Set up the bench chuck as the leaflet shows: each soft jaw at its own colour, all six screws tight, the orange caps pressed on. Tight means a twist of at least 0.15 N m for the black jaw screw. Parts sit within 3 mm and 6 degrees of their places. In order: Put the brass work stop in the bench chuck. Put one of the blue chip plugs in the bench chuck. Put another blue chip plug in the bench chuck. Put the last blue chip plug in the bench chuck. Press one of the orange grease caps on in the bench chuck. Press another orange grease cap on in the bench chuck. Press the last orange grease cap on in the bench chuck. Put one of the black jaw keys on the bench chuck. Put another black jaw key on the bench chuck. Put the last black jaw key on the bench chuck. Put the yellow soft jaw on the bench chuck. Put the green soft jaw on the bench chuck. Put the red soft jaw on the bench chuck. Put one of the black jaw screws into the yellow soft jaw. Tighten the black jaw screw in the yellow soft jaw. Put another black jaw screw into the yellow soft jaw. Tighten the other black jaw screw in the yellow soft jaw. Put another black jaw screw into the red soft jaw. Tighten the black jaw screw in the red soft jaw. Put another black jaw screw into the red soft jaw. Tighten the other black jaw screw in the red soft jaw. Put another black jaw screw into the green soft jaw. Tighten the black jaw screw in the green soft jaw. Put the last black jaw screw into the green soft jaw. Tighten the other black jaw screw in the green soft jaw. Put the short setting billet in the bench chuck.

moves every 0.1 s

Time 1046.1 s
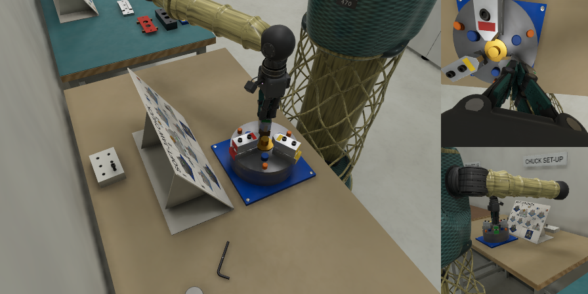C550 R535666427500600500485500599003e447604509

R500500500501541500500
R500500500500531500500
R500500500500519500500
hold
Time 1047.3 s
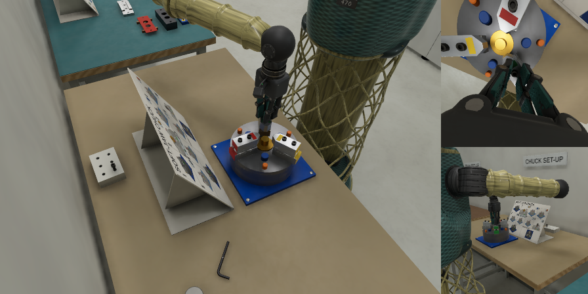C550 R535666427500600500432500573018e447602509

R500499499499450501500e499493499
R501500500499450501500
R501499500500450500500e499489498
R500499500500450500500e500491498
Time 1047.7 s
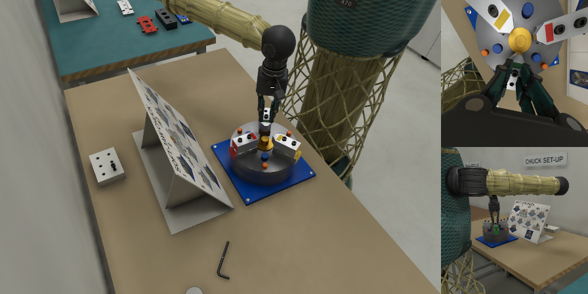C550 R535666427500600500400500506018e446598508

R500500500500450500500
R500499500500450500500e500493499
R501500500500450501500
R501500500500450501500e500491497
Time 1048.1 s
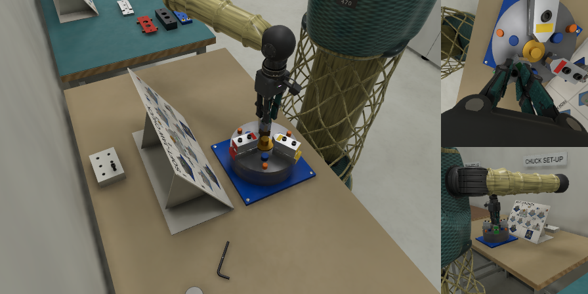C550 R535666427500600500424500434018e446594507

R500500500500450500500
R500500500500451500500e500493499
R500499500500451500500
R501499500500450500500e500494499
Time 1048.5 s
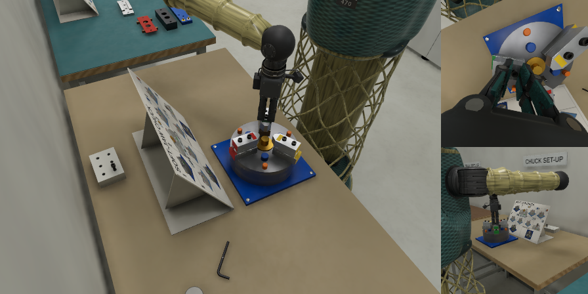C550 R535666427500600500490500400018e446590506

R501500499500449501500
R500500500500450501500e500493498
R500499500500451500500
R500500500500450500500e500492499
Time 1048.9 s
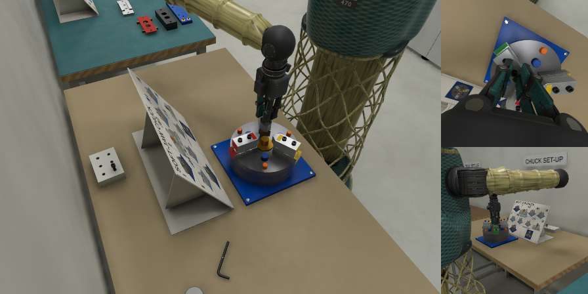C550 R535666427500600500563500422018e446587506

R500500500500450500500
R501500500500451500500e500493499
R501499500500450501500e500494498
R500499500500450501500
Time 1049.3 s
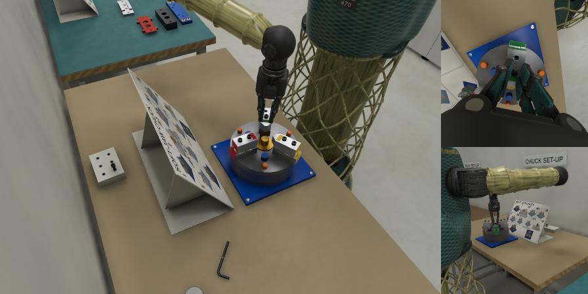C550 R535666427500600500599500487018e446584505

R500499500500458500500e500495499
R500499499500469500500
R501501500500482500500
hold
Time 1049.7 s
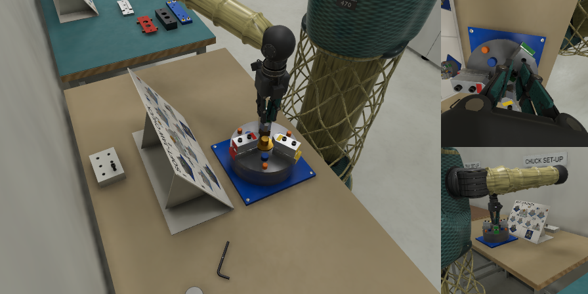C550 R535666427500600500596500527018e447582504

hold
R500500500500512500482
R500500500500525500500
R500500500500536500500
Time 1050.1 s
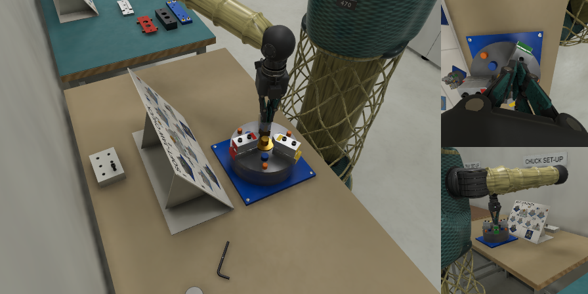C550 R535666427500600500600500502004e447582504

R500500500500545500500
R500500500500549499500
R500500500500549499500e499518505
R500500500500549500500
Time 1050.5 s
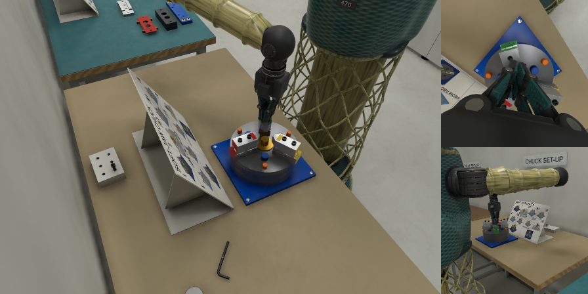C550 R535666427500600500575500434003e446585505

R500500500500549500500e500512502
R500500500500549500500
R500500500500550500500e500509502
R500500500500549499500
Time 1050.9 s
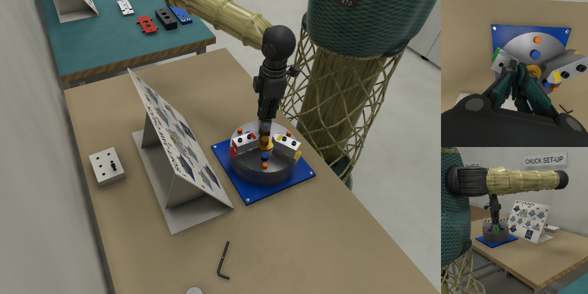C550 R535666427500600500509500400003e446589506

R500500500500549499500
R500500500500549500500e500508501
R500500500500549500500
R500500500500550500500e500510502
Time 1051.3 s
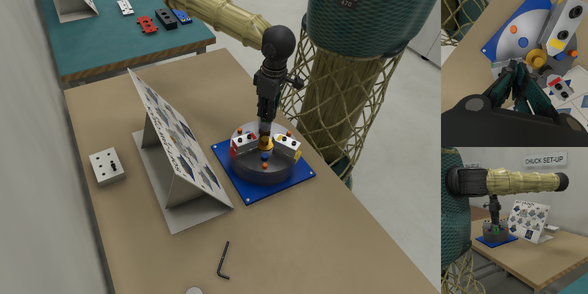C550 R535666427500600500438500421003e446592507

R500500500500550500500
R500500500500551499500e501510502
R500500500500552499500
R500500500500552499500e501509502
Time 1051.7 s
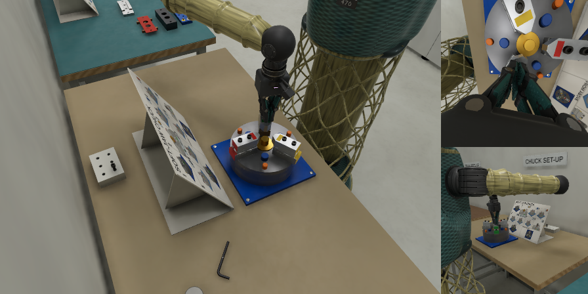C550 R535666427500600500401500488003e446596507

R500500500500551500500
R500500500500551500500e501511502
R500500500500546500500
R500500500500537500500
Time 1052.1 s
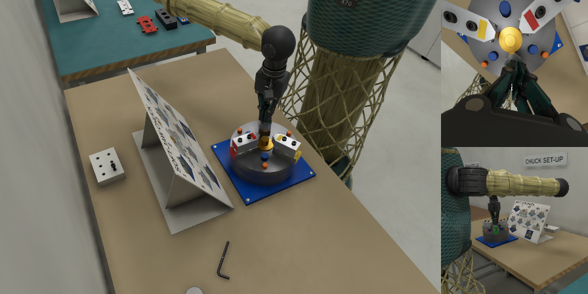C550 R535666427500600500418500557003e447600508

R500500500500530500500
R500500500500527500500e500507502
R500500500500527500500
R500500500500528500500
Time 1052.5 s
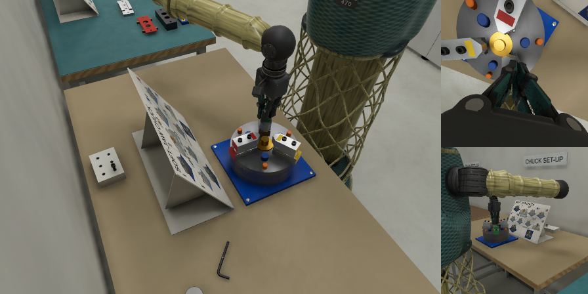C550 R535666427500600500448500585004e447603509

R500500500500522500500
hold
R500500500500500500500
hold
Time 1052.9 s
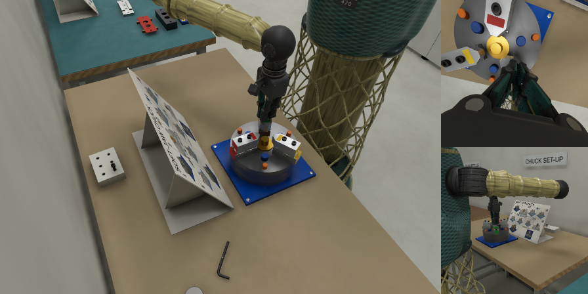C550 R535666427500600500458500591004e447603509

hold
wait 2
R500500500500500500514
R500500500500496500512
R500500500500493500500
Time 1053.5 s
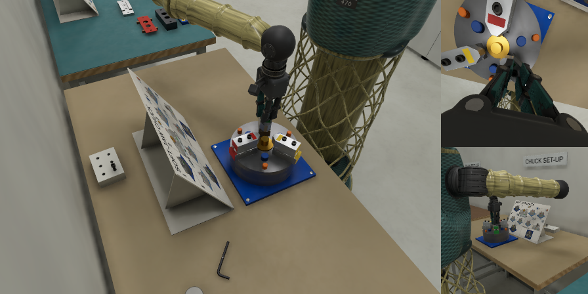C550 R535666427500600500456500590020e447603509

hold
hold
hold
hold
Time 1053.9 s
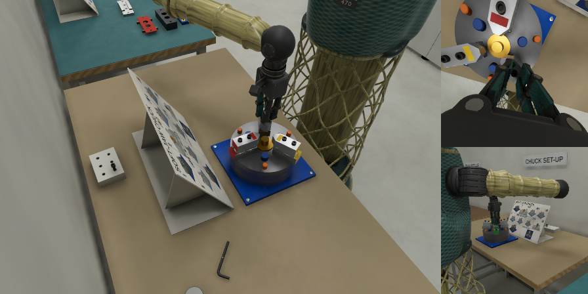C550 R535666427500600500453500588018e447602509

hold
hold
R500492500500499500500
R496483501
R481477503500499500500e493488517
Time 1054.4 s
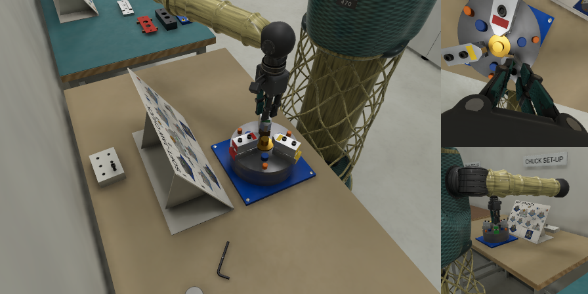C550 R534662427500600500452500588018e446600509

R465475506500498500500e490485530
R450475508500497500500e488481541
R442476509500496500500e490482545
R439476505501495500500e491485544
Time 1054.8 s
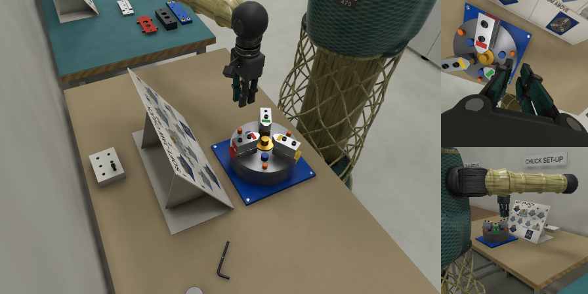C550 R514651430500600500448500585018e441593527

R439476500501494500500
R440477494500494501500
R440476490500494501500
R441476487500494501500e499491511
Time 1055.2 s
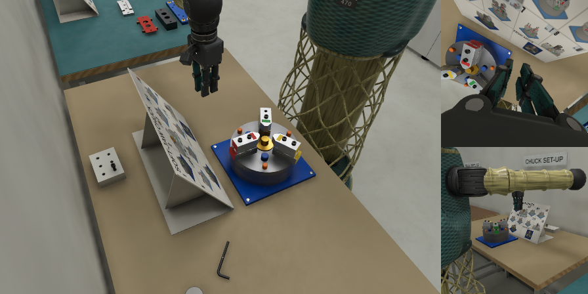C550 R487641429501600500440500580018e440586539

R442476483500494501500e500493502
R442477480500495501500e500491496
R443477478500495501500e500489491
R444477476500494501500e501491486
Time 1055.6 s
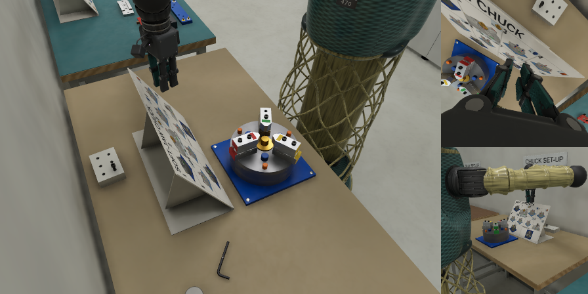C550 R460631421501600500434500575018e440582539

R445479475500494501500e502491481
R450490477500494501500e502496481
R455503479499494502500
R461522482499494502500
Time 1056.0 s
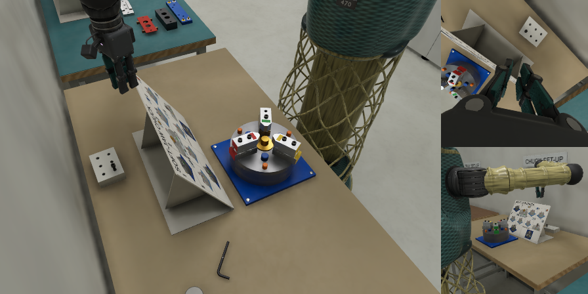C550 R437626412501600500427501568018e440580531

R468540485500495502500
R476554488500495501500e502521487
R482561490499494501500e502525490
R489566493499494501500e503529494
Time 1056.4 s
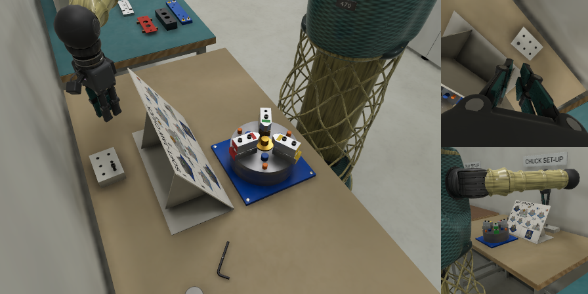C550 R425647407501600501421500562018e441588525

R494565495499494501500
R497562497499495502500
R500553498499495501500
R502539499500496501500
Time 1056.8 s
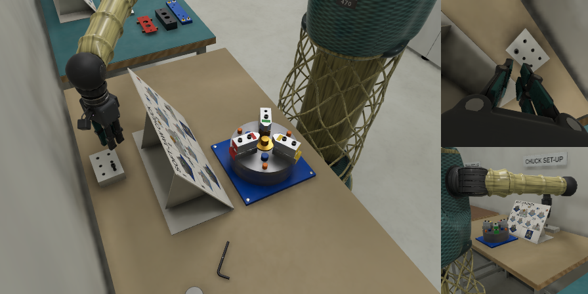C550 R422673405501600500416500555018e443598523

R502524499500498501500
R502511499
hold
hold
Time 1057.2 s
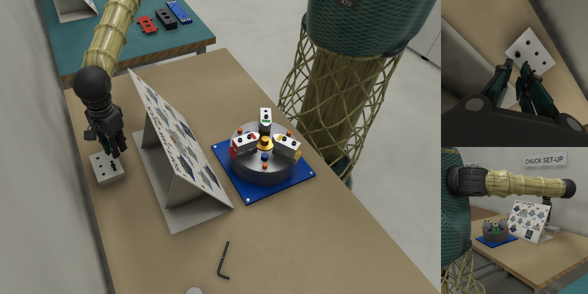C550 R423680405500600500415500553018e443601522

hold
hold
Re499493498
Re498483497
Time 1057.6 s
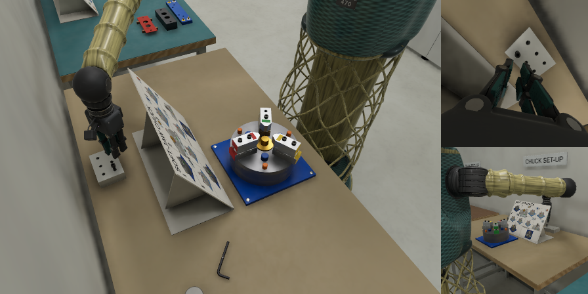C550 R423680405500600500415500553018e443599522

Re498479496
R501499500e499478495
Re500477495
Re500478494
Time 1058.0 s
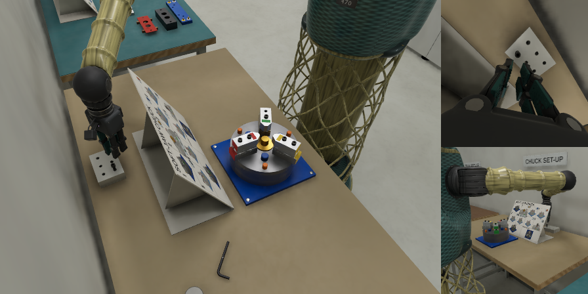C550 R423680405500600500415500553018e443590519

hold
R502500500e501477493
hold
hold
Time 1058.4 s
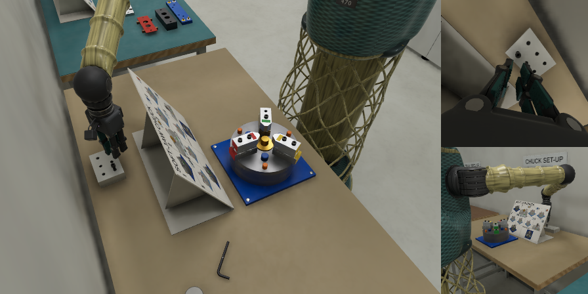C550 R423680405500600500415500553018e443581517

hold
hold
hold
hold
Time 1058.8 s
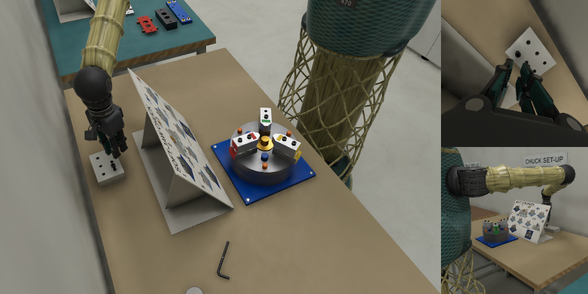C550 R423680405500600500415500553018e443582517

hold
R499500497500500500503
R496503493
R494507489
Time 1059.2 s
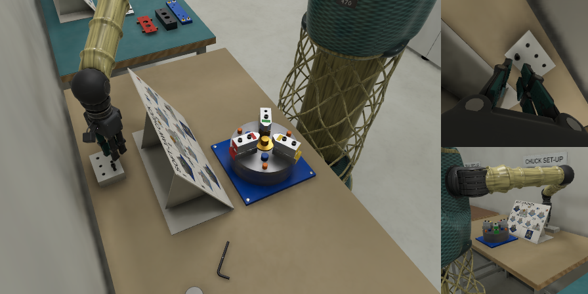C550 R421681403500600500415500553021e443582515

R493510486
R494513488
R496516493
R499514497500499500500e504489484
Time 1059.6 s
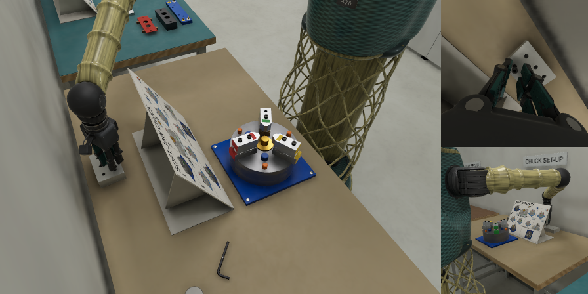C550 R419688399501600501415500553021e445586509

R500509499e503485488
hold
hold
hold
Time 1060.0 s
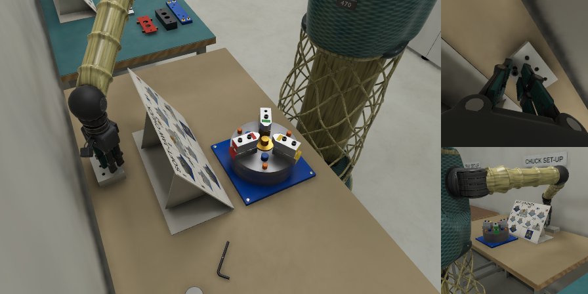C550 R419689399500600500415500553021e446582506

R500501500
hold
hold
R501500500
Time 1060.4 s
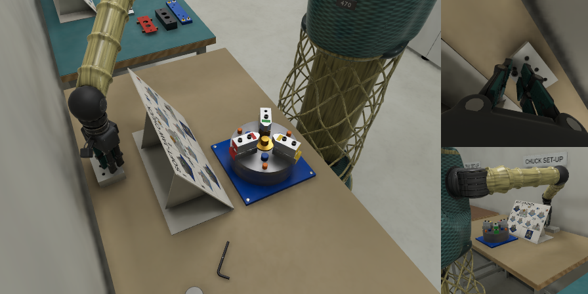C550 R419689399500600500415500553021e446583505

hold
R500501500
hold
hold
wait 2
